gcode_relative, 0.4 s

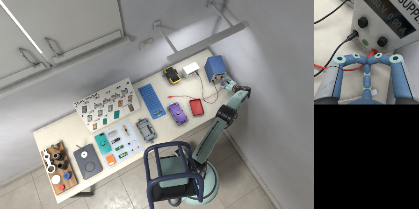R 316 -654 42, 77 -8 -63, -13 -99 -3, 3, tips 0 -7 133, 8 5 130, -10 7 133. Base. Camera -10 294 1596, 29 -24 -92, -61 -79 1

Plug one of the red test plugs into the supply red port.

G91 G1 X1.9 Y-1.2 Z0.2 A-3.9 B-8.6 C-4.4 S0.0
M100 (index) 0.9 0.0 0.0
M100 (middle) -0.9 0.0 0.9
